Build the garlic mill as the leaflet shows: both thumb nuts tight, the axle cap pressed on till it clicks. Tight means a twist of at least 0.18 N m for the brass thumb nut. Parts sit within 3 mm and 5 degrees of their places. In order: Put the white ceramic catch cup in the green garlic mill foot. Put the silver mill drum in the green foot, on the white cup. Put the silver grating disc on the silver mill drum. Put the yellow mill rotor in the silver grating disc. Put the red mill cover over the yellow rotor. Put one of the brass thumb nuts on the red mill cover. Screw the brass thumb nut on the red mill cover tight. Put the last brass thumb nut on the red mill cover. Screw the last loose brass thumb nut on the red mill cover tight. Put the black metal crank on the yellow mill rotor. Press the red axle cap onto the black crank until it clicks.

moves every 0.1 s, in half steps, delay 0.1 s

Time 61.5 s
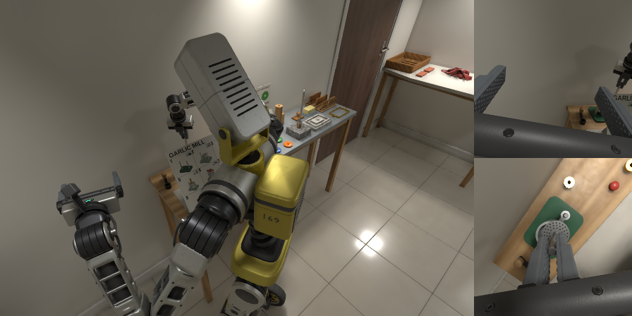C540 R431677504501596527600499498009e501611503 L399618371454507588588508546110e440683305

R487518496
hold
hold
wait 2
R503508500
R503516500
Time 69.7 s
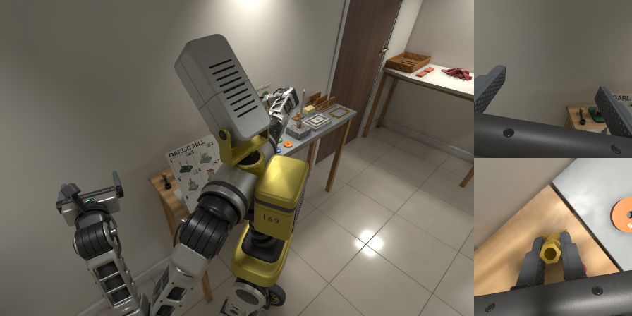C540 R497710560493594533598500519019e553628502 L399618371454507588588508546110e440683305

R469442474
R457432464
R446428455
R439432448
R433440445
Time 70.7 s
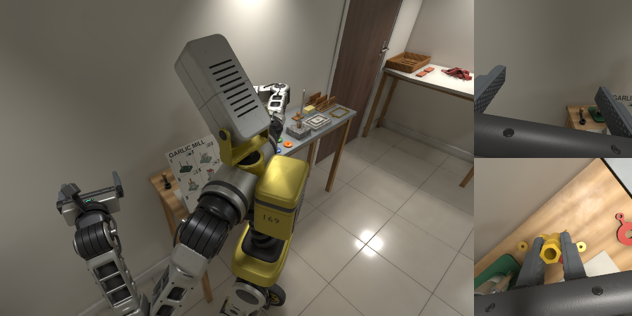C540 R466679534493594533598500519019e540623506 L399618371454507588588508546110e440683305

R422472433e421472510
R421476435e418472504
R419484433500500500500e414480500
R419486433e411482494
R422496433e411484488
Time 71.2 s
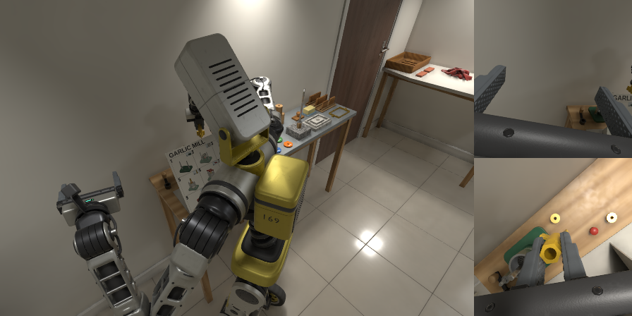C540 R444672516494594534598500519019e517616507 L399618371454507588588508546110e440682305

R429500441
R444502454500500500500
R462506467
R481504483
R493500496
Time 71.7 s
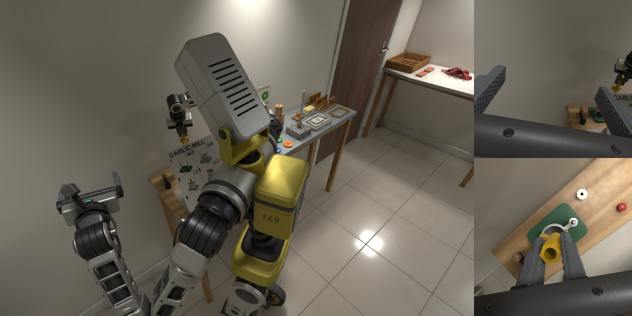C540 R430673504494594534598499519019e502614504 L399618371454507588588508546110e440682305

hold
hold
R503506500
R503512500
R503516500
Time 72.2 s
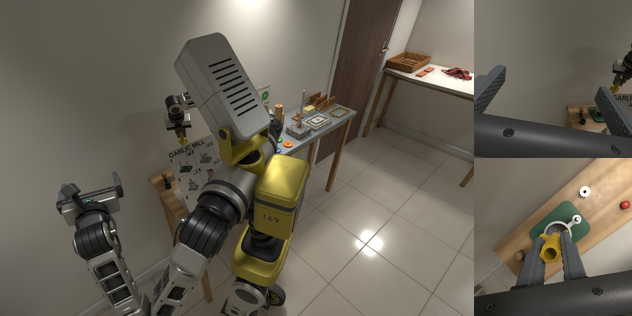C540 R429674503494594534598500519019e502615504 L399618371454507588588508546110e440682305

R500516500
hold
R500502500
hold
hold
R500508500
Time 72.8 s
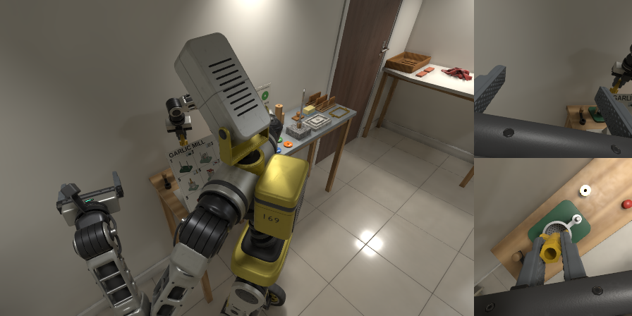C540 R429676503494594534598500519019e501616504 L399618371454507588588508546110e440682305

R500518500
R500530500
R500542500
R500552500
R500560500e493516498
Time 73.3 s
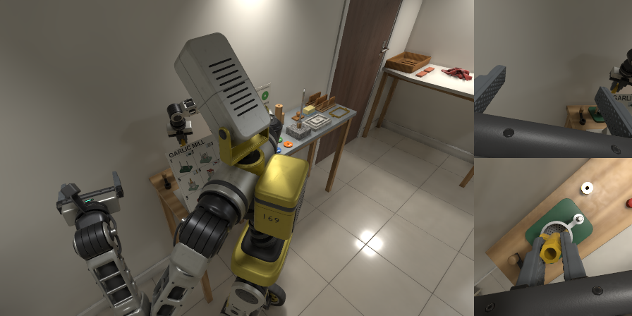C540 R429684503494594534598500519019e501618504 L399618371454507588588508546110e440682305

R500562500
R500556500
R500544500
R500530500
hold
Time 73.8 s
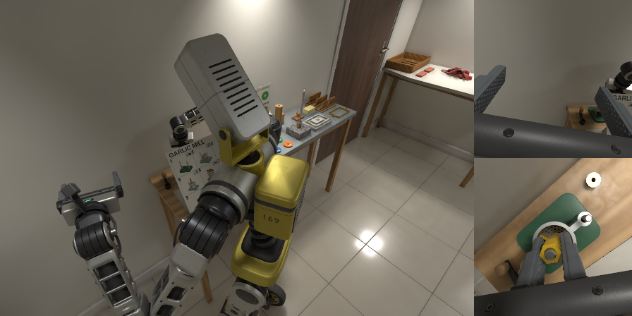C540 R429699503494594534598500519019e498624503 L399618371454507588588508546110e440683305

R500502500
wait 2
R500500500500500500515
R500500500500498500513
hold
R500500500500500500500
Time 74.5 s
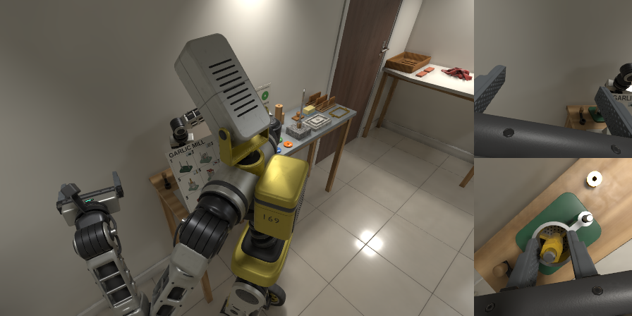C540 R429700503494594534598500519032e498624503 L399618371454507588588508546110e440683305

R500492500
R500476500
R500456500
R500442500
R500442500
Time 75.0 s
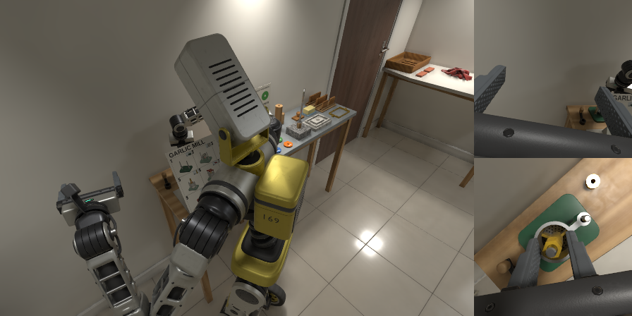C540 R429693503493594534598500519032e500621504 L399618371454507588588508546110e440683305

R500454500
R500472500
R500488500
hold
hold
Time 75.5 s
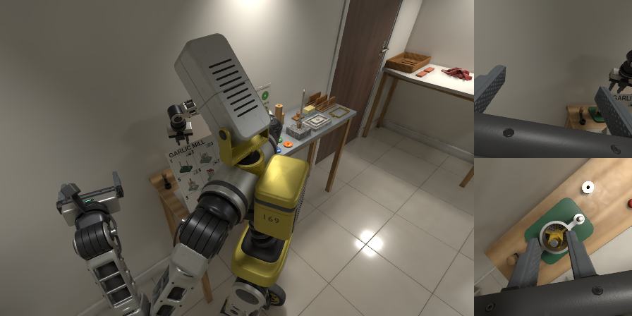C540 R429684503494594533598500519032e501619504 L399618371454507588588508546110e440683305

hold
R521494499493496498505e523490506
R542488501486490497515
R566490517480486497500
R583500531477484494510
R591508543476482492500
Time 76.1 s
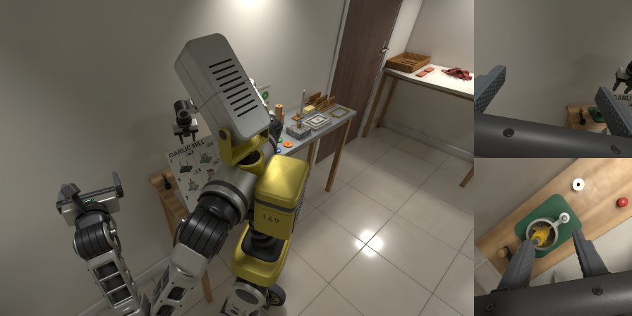C540 R437682504493597524597500526047e511618506 L399618371454507588588508546110e440683305

R592512550479480493511
R592520553482482493500
R591524554487482493510
R588526554492482494500
R588528554494484497500
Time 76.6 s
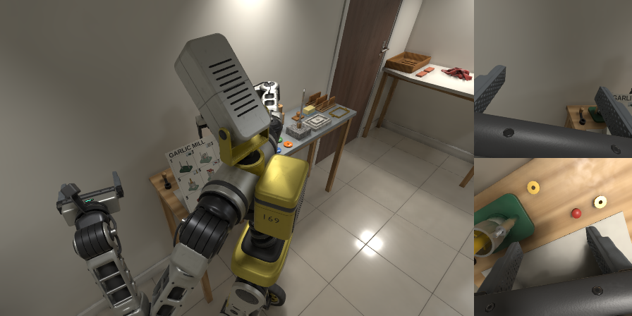C540 R465687519497600505590500544078e539624506 L399618371454507588589508546110e440683305

R589534553497486497500
R590538550500486500500
R588542546504486501500
R588546540508486503500
R587552533511486506500
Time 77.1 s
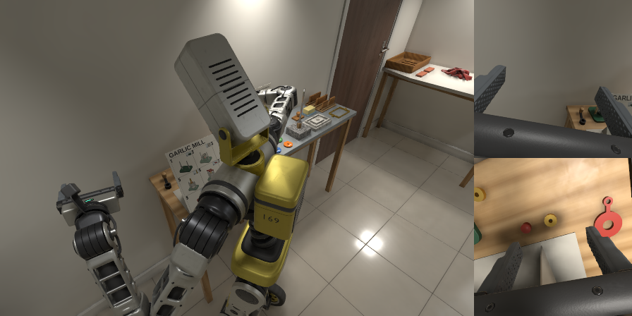C540 R487696532497600504584501554078e554626502 L399618371454507588589508546110e440683305

R584556524513488510500e567512460
R578560511514490512500e566514456 Le500500500
R569560500517490512500
R550548491514492512500
R534534487510496510500
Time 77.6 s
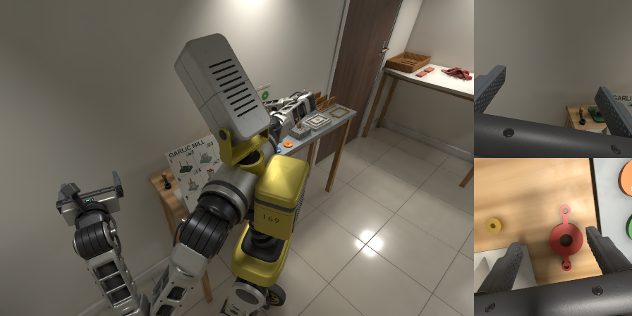C540 R511713536486598516577500564078e573629489 L399618371454507588588508546110e440683305

R516518490
hold
hold
hold
R500520500501500499500
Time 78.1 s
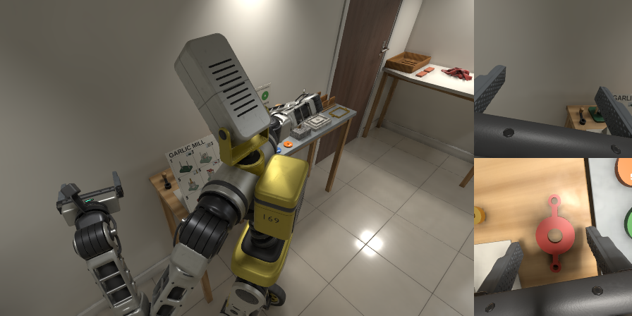C540 R514716535483597519576501565078e575629488 L399618371454507588588508546110e440683305

R500540500e478486521
R500548500e468484528
R500544500e470486526
R500526500
hold
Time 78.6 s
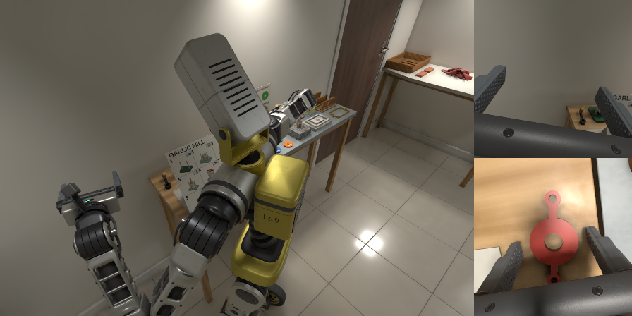C540 R514727535483597520576500565078e568626494 L399618371454507588588508546110e440683305

hold
R501498499500500500460
R500500500500500500460
R500500500500500500460
R500500500500500500490
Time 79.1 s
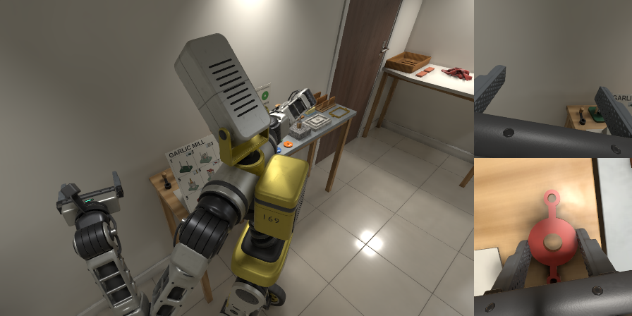C540 R514727535483597520576500565056e568626493 L399618371454507588588508546110e440683305

R500498500500500500490
R500490500500500500490
R500478500
R500474500
R500478500
R500488500
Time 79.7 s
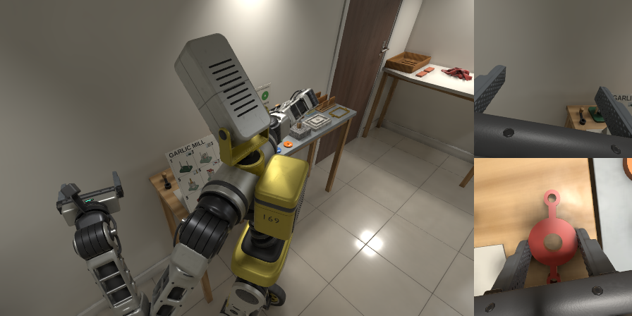C540 R514722535483596520576500565056e570625492 L399618371454507588588508546110e440683305

R500496500
hold
hold
R490486513497508497500
R475468524493516496500
R457450525490524493500
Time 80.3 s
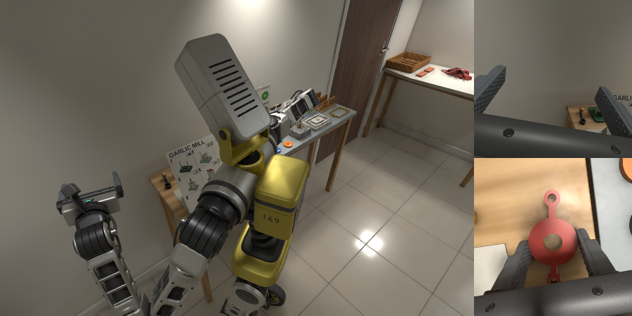C540 R512719536485597519578500562056e569625493 L399618371454507588588508546110e440683305

R442436520489530491500
R426432507489532494500
R418434493490534496500
R414438480492536494500
R413444470493538496500
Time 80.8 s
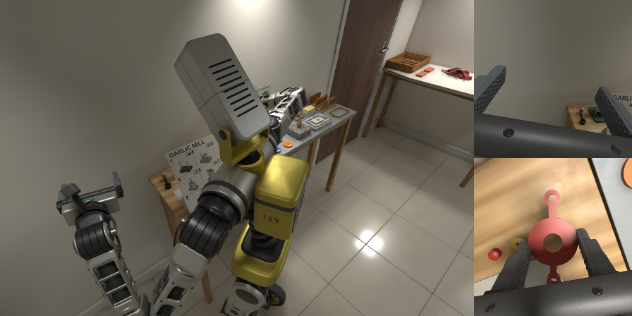C540 R494702538495599512593500536056e556626501 L399618371454507588588508546110e440683305

R413452462494538500500
R412456457497538500500
R415460454500538500500
R416466453500538500500e428486517 Le501500501
R417470452501538501500
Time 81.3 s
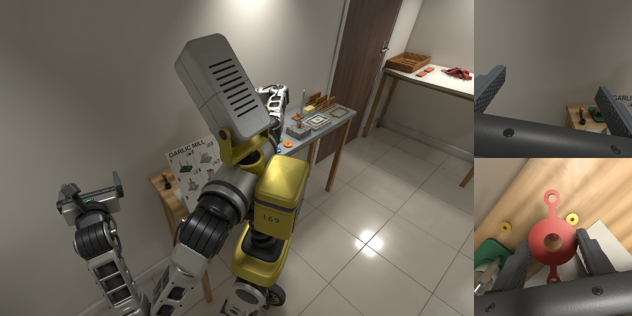C540 R472690529500600510600500504056e542626506 L399618371454507588588508546110e440683305

R419472453504538501500
R422480453504538499500
R425484453506538497500
R426490452509536497500
R426492452511536497500
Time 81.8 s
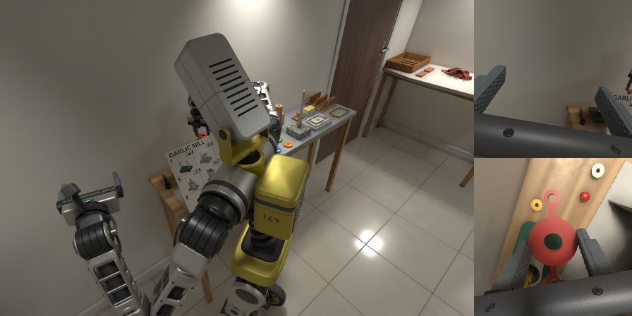C540 R448683514506599513594499466056e515622507 L399618371454507588588508546110e440683305

R429498455510536496500e406492480
R433502459510536496500e407490473
R444506465509530495500
R458504474507522496500
R479502487
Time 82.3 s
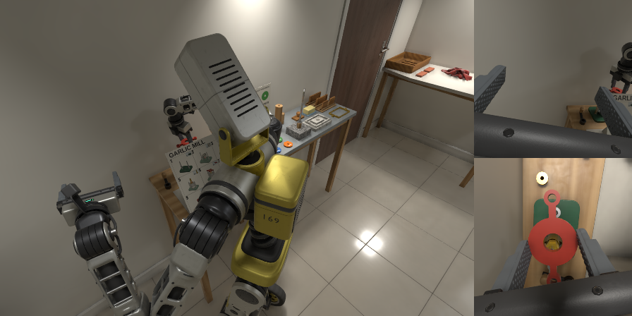C540 R431683503516597519579500438056e492621501 L399618371454507588588508546110e440683305

R494502497
R500500500500500500500
R500500500
hold
R500508500500502500500
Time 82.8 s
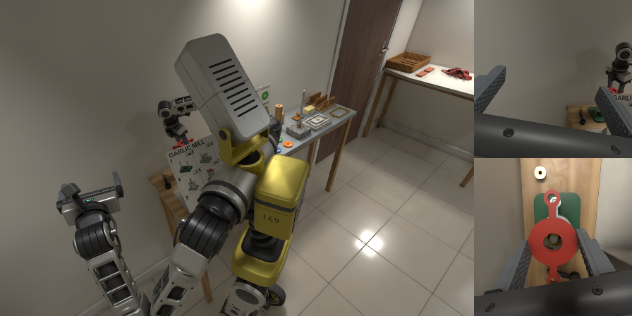C540 R429684502517597520577500436056e491621500 L399618371454507588588508546110e440683305

R501516501
R501522501
R500524500
R500528500
R500528500
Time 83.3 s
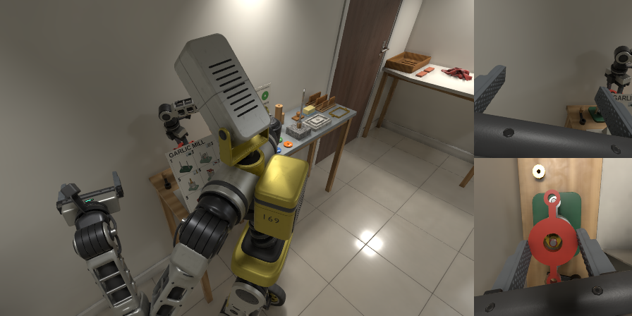C540 R429689502517597520576500435056e490624500 L399618371454507588588508546110e440683305

R500524500
R500520500
R500520500
R500522500
R500514500
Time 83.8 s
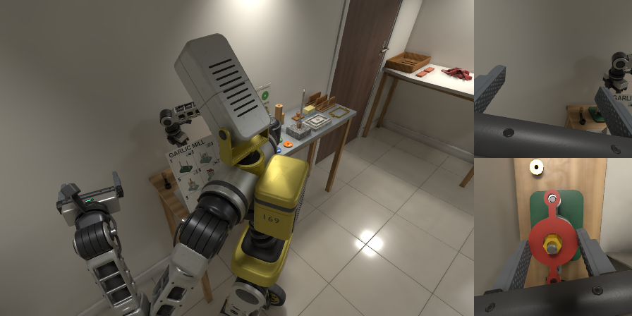C540 R429695502517597520576500435056e490627499 L399618371454507588588508546110e440683305

R500504500
hold
hold
R501508499501500499500
R500516497
R499520499
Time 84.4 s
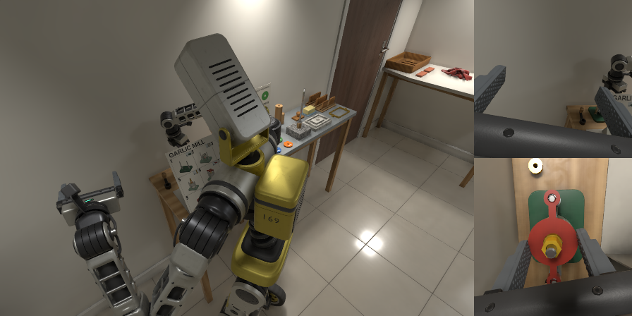C540 R429698502517596520576500435056e489628499 L399618371454507588588508546110e440683305

R500516500
R500510500
hold
hold
R500504500500500500514
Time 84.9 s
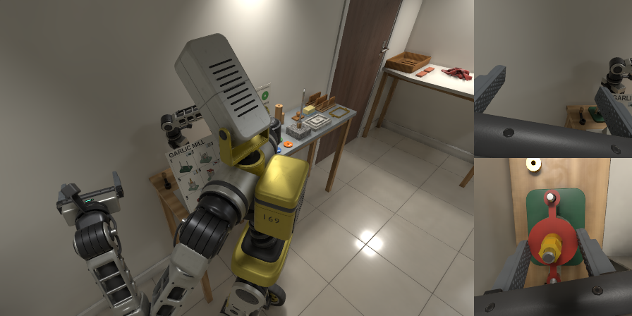C540 R429700502517596520576500435056e489629499 L399618371454507588588508546110e440683305

hold
hold
hold
R500496500
R500482500
R500466500
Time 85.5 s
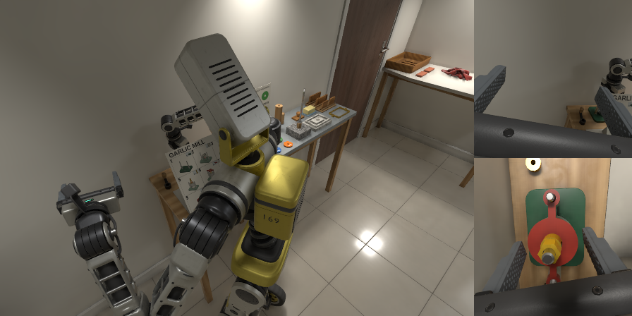C540 R429700502517596520576500435070e489628499 L399618371454507588588508546110e440683305

R500448500e504472504
R500440500e506468503
R500448500
R500462500
R500480500
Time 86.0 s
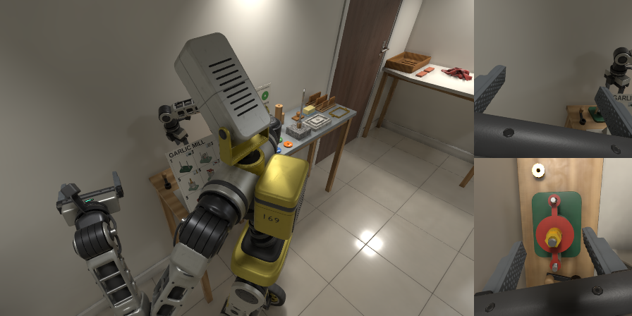C540 R429688502517596520576500435070e490623500 L399618371454507588588508546110e440683305

hold
R500500500
hold
R500504500
R500518500
R500536500
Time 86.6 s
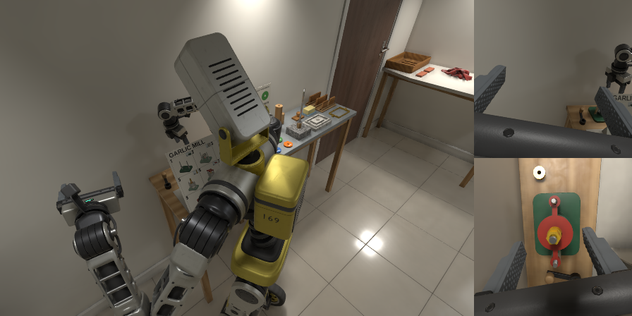C540 R429687502517596520576500435070e490623500 L399618371454507588588508546110e440683305

R499546501
R499550501
R500546500
R501538499
R500520500
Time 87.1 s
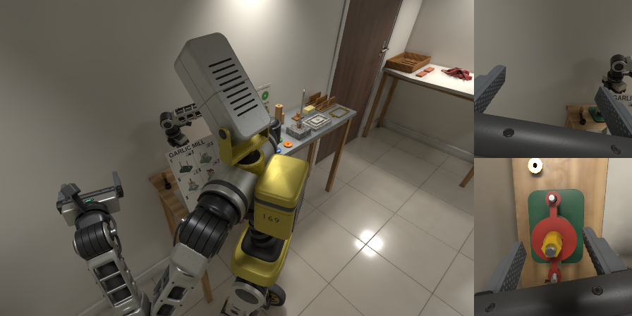C540 R429699502518596520576500435070e489628499 L399618371454507588588508546110e440683305

hold
R500500500
R500500500500500500460
R500500500500500500460
R500500500500500500460
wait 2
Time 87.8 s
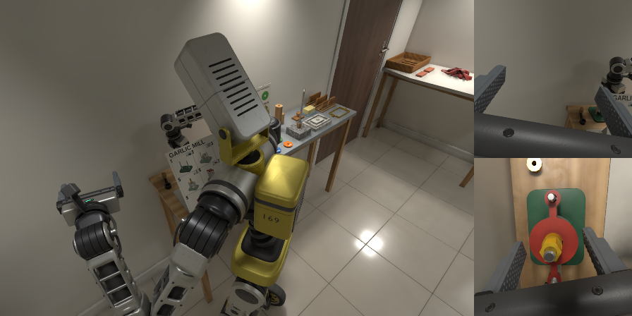C540 R429700502517596520576500435065e489629499 L399618371454507588588508546110e440683305

R500500500500500500460
R500498500500500500490
R500492500500500500490
R500486500500500500490
hold
R500496500
